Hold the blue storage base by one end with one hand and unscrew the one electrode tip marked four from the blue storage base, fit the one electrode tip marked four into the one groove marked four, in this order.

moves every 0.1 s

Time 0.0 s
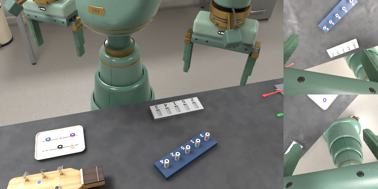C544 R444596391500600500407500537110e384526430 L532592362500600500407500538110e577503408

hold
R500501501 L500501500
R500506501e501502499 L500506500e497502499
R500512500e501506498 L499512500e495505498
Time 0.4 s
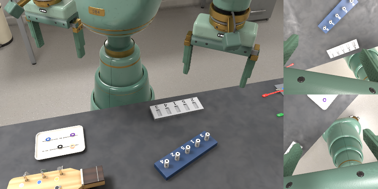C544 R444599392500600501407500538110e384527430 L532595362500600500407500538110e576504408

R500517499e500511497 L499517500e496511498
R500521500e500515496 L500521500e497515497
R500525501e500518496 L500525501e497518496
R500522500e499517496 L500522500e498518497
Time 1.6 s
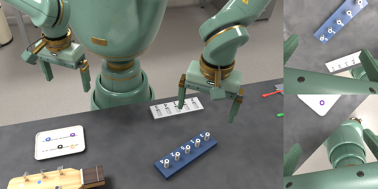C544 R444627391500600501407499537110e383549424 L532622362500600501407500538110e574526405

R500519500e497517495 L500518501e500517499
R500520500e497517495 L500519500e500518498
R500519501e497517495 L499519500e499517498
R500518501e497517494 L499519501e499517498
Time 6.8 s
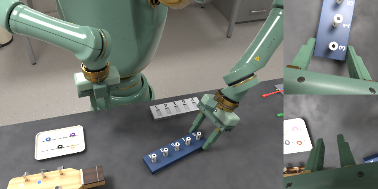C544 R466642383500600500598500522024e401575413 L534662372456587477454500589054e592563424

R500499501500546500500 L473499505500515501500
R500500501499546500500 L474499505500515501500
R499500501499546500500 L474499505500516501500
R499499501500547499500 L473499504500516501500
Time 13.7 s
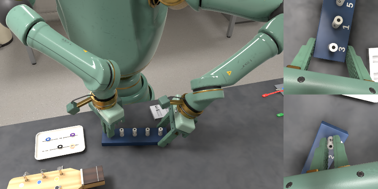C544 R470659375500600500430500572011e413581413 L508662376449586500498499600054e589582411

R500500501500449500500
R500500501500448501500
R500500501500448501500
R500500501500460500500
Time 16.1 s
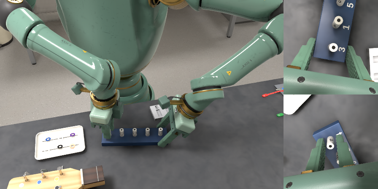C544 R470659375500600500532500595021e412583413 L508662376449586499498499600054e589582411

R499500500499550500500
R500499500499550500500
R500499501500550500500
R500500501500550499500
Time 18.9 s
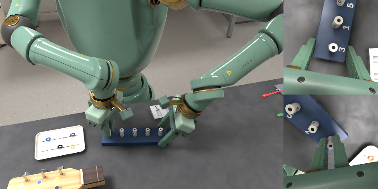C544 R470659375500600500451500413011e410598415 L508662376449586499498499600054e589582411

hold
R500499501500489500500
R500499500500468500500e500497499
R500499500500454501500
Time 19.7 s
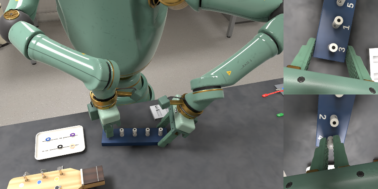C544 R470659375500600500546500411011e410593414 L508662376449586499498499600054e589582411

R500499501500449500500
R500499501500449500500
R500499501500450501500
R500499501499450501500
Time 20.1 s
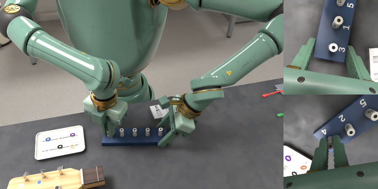C544 R470659375500600500595500469011e411589413 L508662376450586499498499600054e589582411

R500499501500449500500
R500499501500449500500
R500499501500450500500
R499499500500450500500
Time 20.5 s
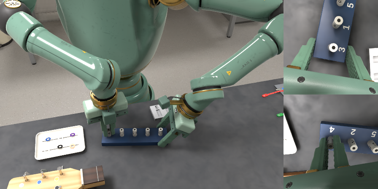C544 R470659375500600500590500544011e411586413 L508662376450586499498499600054e589582411

R499499500500450501500
R499499500500450501500
R500499500500449500500e501498500
R500499500500449500500
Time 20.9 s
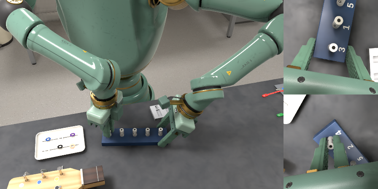C544 R470659375500600500534500594011e412584413 L508662376450586499498499600054e589582411

R500499500500450500500
R500499501500450500500
R500499501499449500500
R499499501500449500500
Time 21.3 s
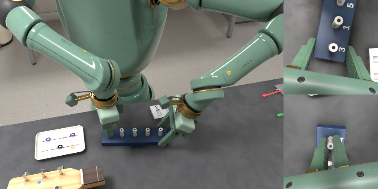C544 R470659375500600500458500591011e412581413 L508662376450586499498499600054e589582411

R499499501500450501500
R499499501500450501500
R500499501500450500500
R500499501500449500500
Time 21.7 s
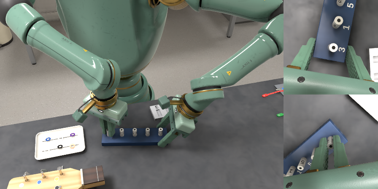C544 R470659375500600500407500536011e413580413 L508662376449586499498499600054e589582411

R499499501500449501500
R499499501500461501500
R499499501500482500500
hold
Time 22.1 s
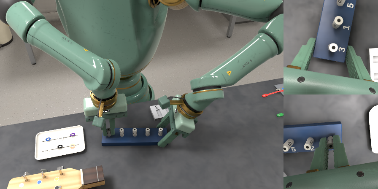C544 R470659375500600500402500482011e413578413 L508662376449586500498499600054e589582411

hold
R499499500500500500510
hold
hold
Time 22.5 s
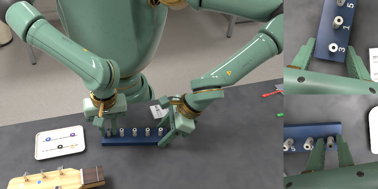C544 R470659375500600500402500481021e413578413 L508662376449586499498499600054e589582411

hold
R500500501500504500500
R500500501500522500500
R500499501500542500500
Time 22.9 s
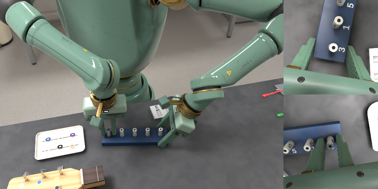C544 R470659375500600500400500496021e413579413 L508662376449586499498499600054e589582411

R500499500500550500500
R500500501500551500500e498507500
R500500501500552499500
R500500501500552499500
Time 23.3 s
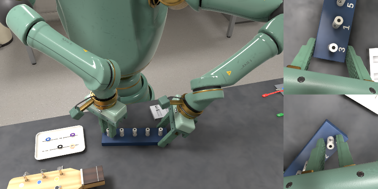C544 R470659375500600500426500567021e412581413 L508662376449586499498499600054e589582411

R500499501500551500500
R500499500500551500500
R500499500499552500500
R499500500499552500500
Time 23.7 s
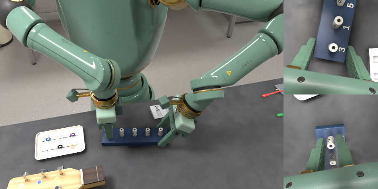C544 R470658375499600500496500600021e412582413 L508662376450586499498499600054e589582411

R499500501500551499500
R500499501500551499500
R500499500500552500500
R500500500500552500500e498509501
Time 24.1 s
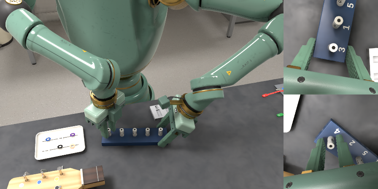C544 R470658375500600500568500574021e411584413 L508662376450586499498499600054e589582411

R500500500499551500500
R499500501500551500500
R500499501500552500500
R500499500499552500500
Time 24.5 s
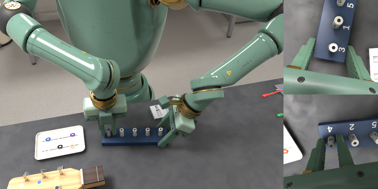C544 R470658375500600500600500504021e411587413 L508662376449586499498499600054e589582411

R500500501500551500500
R500500501500551499500
R500499500499552499500
R499499501500552500500
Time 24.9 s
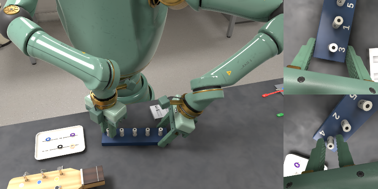C544 R470659375500600499573500432021e410590413 L508662376450586499498499600054e589582411

R499500501500551500500e500511502
R500500500500551500500
R500500500500552500500
R500500501500552500500
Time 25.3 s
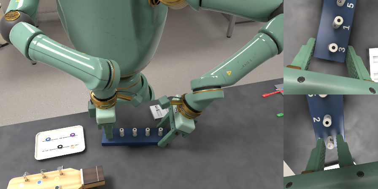C544 R470659375499600500503500400021e410595414 L508662376450586499498499600054e589582411

R500500501500551499500
R499499500500547499500
R499499501500530500500
hold
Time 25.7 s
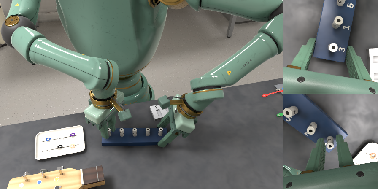C544 R470659375500600500442500419021e410598415 L508662376450586499498499600054e589582411

hold
hold
R500500500500500500479
hold
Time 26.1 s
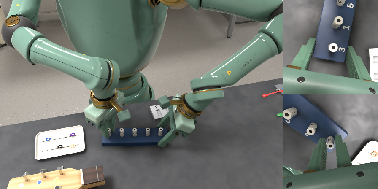C544 R470659375500600500441500419011e410598415 L508662376450586499498499600054e589582411

hold
hold
R500500500500488500500
R500499500499468500500
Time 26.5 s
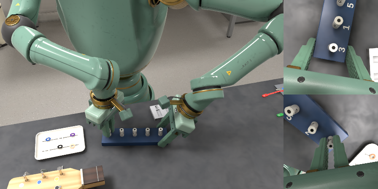C544 R470659375500600500453500412011e410597415 L508662376450586499498499600054e589582411

R500499500499454500500
R500499500500450500500
R500499500499450501500
R500499500499449501500
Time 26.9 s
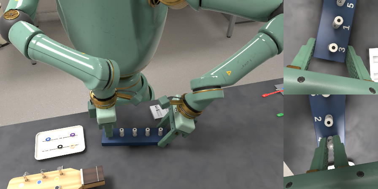C544 R470659375500600500527500404011e410593414 L508662376450586499498499600054e589582411

R500499500500449500500
R500499500500450500500
R500499500499450500500
R500499500499449500500e499496499
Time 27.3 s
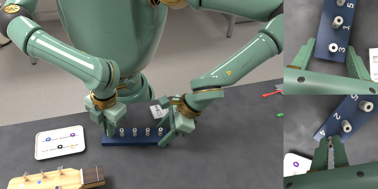C544 R470659375500600500587500450011e410589413 L508662376450586499498499600054e589582411

R500499500499449500500
R500499500499450500500
R500499500500450500500
R500499501500450500500
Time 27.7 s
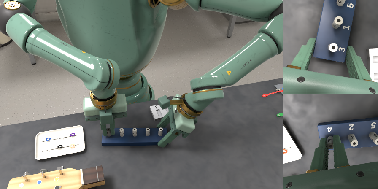C544 R470658375500600500597500524011e410587413 L508662376450586499498499600054e589582411

R500499501499450500500
R500499501500449500500
R500499501500449500500
R500499501500450500500
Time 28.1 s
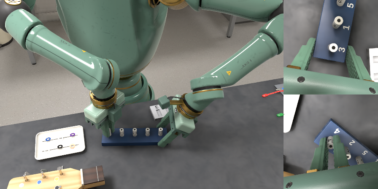C544 R470658375501600500552500585011e411584413 L508662376450586499498499600054e589582411

R500499501500450501500
R500499501500449501500
R500499501500449500500
R500499500500450500500
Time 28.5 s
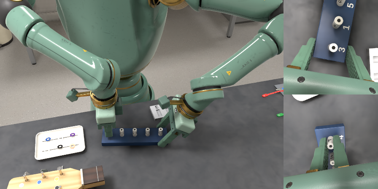C544 R470658375500600500478500598011e412582413 L508662376450586499498499600054e589582411

R500499500500450500500
R500499501499449500500
R500499501499449500500
R500499500500450500500
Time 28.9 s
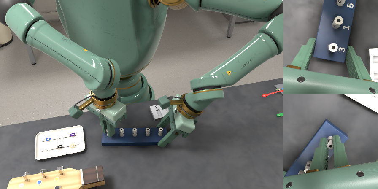C544 R470658375500600500416500554011e413580413 L508662376450586499498499600054e589582411

R500499500500450500500
R500499500500450500500
R500499500500461500500
R500499500499481500500
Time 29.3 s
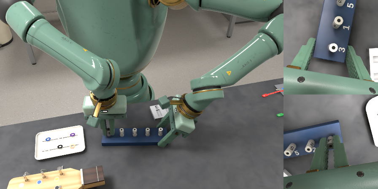C544 R470658375500600500400500494011e413578413 L508662376450586499498499600054e589582411

hold
R500500500500500500500
hold
hold
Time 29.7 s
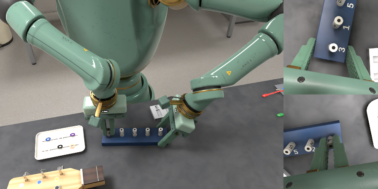C544 R470658375500600500400500493011e413578413 L508662376450586499498499600054e589582411

R500500500500500500510
hold
hold
hold
R499499501500512500500
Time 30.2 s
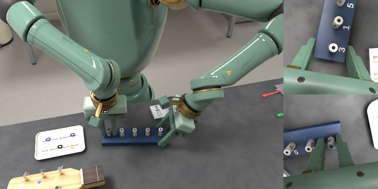C544 R470658375500600500400500493021e414578413 L508662376450586499498499600054e589582411

R499499501500533500500e497505500
R500499501500547500500
R500500501500551499500
R500500501500551499500
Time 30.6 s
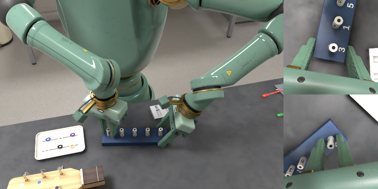C544 R470658375500600500415500552021e413580413 L508662376450586499498499600054e589582411

R500499500500551500500
R500499500500552500500
R500500501500552500500
R500500501500551500500
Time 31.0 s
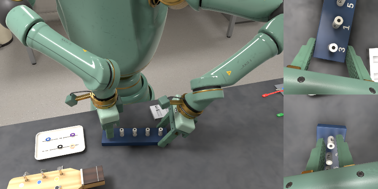C544 R470658375500600500477500597021e412582413 L508662376450586499498499600054e589582411

R500500500500551500500
R499499500500551500500
R499499501499551500500e496507500
R500500501499552500500
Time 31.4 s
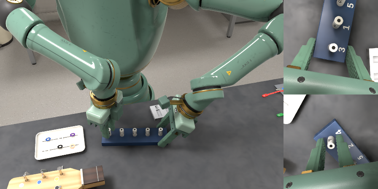C544 R470658375500600500552500585021e411584413 L508662376450586499498499600054e589582411

R500500500500552499500
R500500500500551499500
R500500501500551500500
R500499501500551500500
